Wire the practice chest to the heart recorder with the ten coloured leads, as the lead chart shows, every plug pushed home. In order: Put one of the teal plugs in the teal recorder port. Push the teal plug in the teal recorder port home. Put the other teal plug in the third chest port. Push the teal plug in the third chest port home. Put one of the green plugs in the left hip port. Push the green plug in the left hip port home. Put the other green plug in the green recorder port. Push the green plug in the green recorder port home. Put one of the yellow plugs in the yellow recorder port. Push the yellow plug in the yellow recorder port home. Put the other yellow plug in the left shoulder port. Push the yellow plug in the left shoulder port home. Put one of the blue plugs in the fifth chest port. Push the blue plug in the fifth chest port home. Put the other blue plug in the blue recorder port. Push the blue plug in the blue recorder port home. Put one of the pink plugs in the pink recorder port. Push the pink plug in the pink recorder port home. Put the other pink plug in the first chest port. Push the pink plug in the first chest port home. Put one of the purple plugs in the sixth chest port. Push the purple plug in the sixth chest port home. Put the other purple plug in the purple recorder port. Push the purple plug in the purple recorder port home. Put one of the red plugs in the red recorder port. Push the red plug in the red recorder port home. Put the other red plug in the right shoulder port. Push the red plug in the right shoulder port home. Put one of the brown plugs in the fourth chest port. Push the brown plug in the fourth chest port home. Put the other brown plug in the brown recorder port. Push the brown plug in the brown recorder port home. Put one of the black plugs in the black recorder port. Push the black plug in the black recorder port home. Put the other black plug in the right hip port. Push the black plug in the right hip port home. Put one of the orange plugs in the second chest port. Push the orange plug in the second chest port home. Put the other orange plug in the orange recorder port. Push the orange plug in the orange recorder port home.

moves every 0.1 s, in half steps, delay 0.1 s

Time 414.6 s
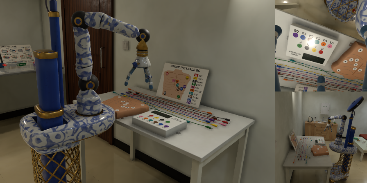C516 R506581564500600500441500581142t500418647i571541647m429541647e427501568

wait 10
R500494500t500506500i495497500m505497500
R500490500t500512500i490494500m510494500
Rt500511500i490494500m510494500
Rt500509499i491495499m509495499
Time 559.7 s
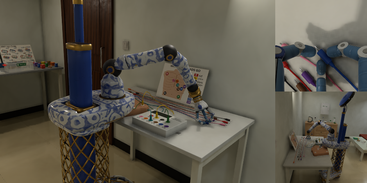C516 R614654602538585464439553560022t500481633i517511633m484510632e544542591

R499504504493500496500
R499504504494500497500
R500504503497500497500m497504502
hold
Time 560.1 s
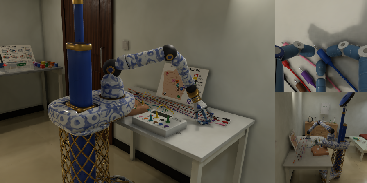C516 R614654603541582461441557558023t500480633i517509633m483509631e544542594

hold
hold
Rm497505503
hold
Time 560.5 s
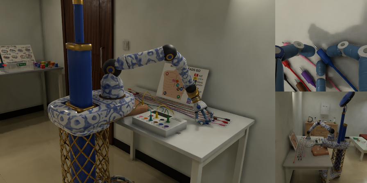C516 R614654603541582461442557558023t500480633i517509633m483509631e544542594

hold
Ri500501500m497505503
R500506503t500505500i496498500m503500501
R499506504497506500500m504498501
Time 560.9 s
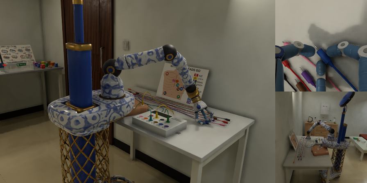C516 R614654603541582461442557558023t500480633i517509632m483510632e544542594

R497506506497508500500t500505500i496498500m504498500
R500508503t500504500i495498500m505498500
Rt500504500m505499500
Rt500504500i495499500
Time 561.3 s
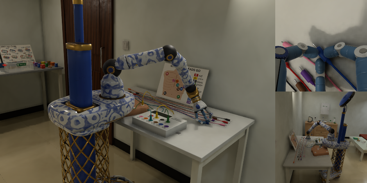C516 R614654604540582459444557560012t500486633i513506633m487505632e545543596

R500502497t500501499i497500499m503500499
R500494497t500503498i493498496m506499497
R499482496t500504497i493497495m508498495
R494466497e492476486
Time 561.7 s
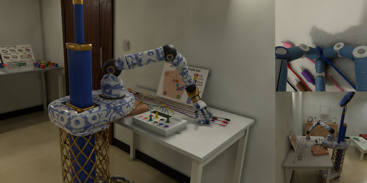C516 R614653603540582459444557559009t500489632i512506633m487505633e545543596

R493458499
R492458497
R494466497
R497482497
